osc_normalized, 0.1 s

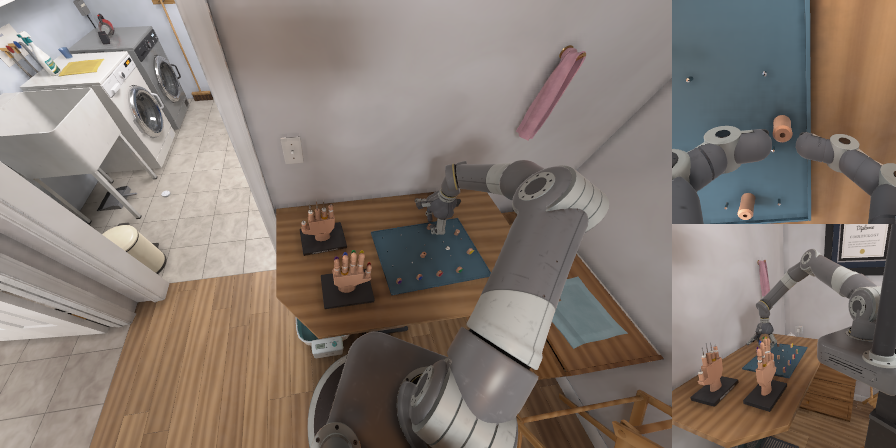R 720 14 39, 2 1 -100, 91 41 3, 19, tips 0 -22 157, 30 123 158, 0 20 160, -30 125 157. Base. Head 20 54. Camera 9 182 879, 55 20 -81, 34 -94 0

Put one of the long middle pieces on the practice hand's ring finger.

[0.000, 0.000, -0.014, 0.000, 0.000, 0.000, 0.75, 0.000, 0.000, 0.000, 0.000, 0.000, 0.000, 0.000, 0.000, 0.000, 0.000, 0.000, 0.000, 0.000, 0.000, 0.000, 0.000, 0.000]
